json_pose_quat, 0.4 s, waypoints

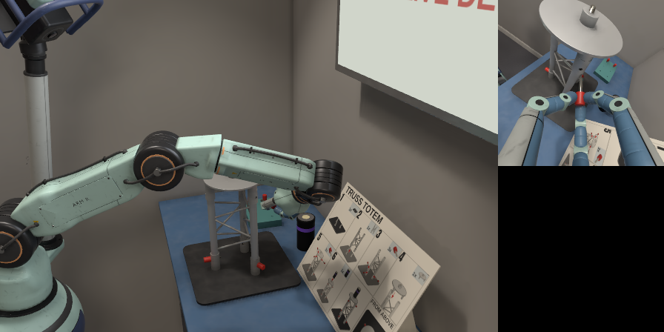R 516 268 260, -50 63 -59, 82 57 -7, 12, tips 0 -15 146, 11 6 146, -13 7 146. Base. Camera 622 -834 858, -14 91 -40, 99 13 -4
{"arm": {"position": [0.516, 0.268, 0.260], "rotation": [0.415, -0.427, -0.783, -0.179], "gripper": 0.012, "thumb": [0.000, -0.015, 0.146], "index": [0.011, 0.006, 0.146], "middle": [-0.013, 0.007, 0.146]}, "base": [0.000, 0.000, 0.000]}

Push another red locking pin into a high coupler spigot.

{"arm": {"position": [0.506, 0.273, 0.264], "rotation": [0.400, -0.421, -0.796, -0.170], "gripper": 0.000, "thumb": [0.000, -0.007, 0.142], "index": [0.001, -0.001, 0.140], "middle": [-0.004, 0.002, 0.141]}}
